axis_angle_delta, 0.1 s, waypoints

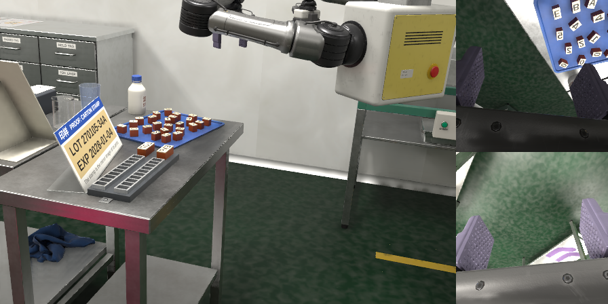R 561 -108 301, 0 0 -100, 0 -100 0, 94. L 479 287 299, 0 0 -100, 0 100 0, 94. Base. Camera -1076 1242 572, 80 -50 -35, -51 -86 5

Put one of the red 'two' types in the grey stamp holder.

right position: 0.0 0.0 0.0
left position: 0.2 0.3 -0.6; gripper: 9.0
base: 0.0 0.0 -0.1
